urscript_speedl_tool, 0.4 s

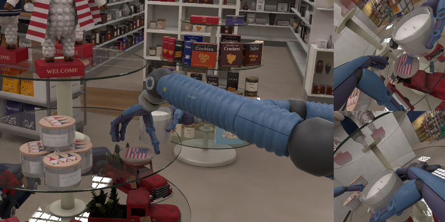R -19 496 1405, -64 17 -75, -76 0 65, 106, tips 14 -20 141, 22 100 142, 5 101 142, -11 103 138. L -65 514 1260, 0 100 -2, 75 -1 -66, 116, tips 15 35 134, 23 -120 137, 6 -121 137, -11 -120 132. Camera 588, 1 30 95, 100 -4 0

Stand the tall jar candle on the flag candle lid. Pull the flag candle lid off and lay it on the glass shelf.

speedl(in_tool([0.030, -0.006, 0.163, 0.00, 0.00, 0.00]), a=5) # right
rq_move(56) # right
set_thumb([0.000, 0.000, 0.000]) # right
set_index([0.000, 0.000, 0.000]) # right
set_middle([0.000, 0.000, 0.000]) # right
set_ring([0.000, 0.000, 0.000]) # right
speedl(in_tool([-0.124, 0.118, -0.055, 0.00, 0.00, 0.00]), a=5) # left
rq_move(0) # left
set_thumb([0.000, 0.000, 0.000]) # left
set_index([0.000, 0.000, 0.000]) # left
set_middle([0.000, 0.000, 0.000]) # left
set_ring([0.000, 0.000, 0.000]) # left
